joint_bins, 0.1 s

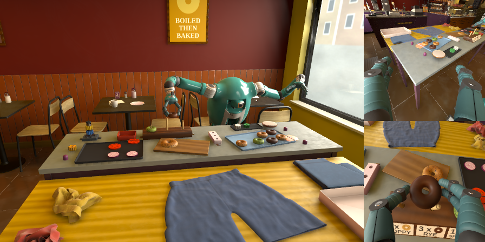R joints 100 118 -75 82 -60 44 -113, 568 -627 1030, 75 0 -66, 8 -99 10, 58, tips 0 -37 146, 12 37 147, -12 40 147. L joints -11 60 82 118 -51 75 -120, 341 435 1089, 72 -61 -32, -64 -77 1, 126, tips 0 75 145, 12 -74 147, -12 -74 147. Torso joints 370. Base. Camera 2092 -844 1514, -93 17 -33, 18 98 0

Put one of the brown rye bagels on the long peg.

128 130 126 126 134 128 121 112 128 128 128 128 128 128 128 128 128 128 128 128 128 128 128 128 255 128 128 128 128 128 128 128 128 128 128 128 128 128
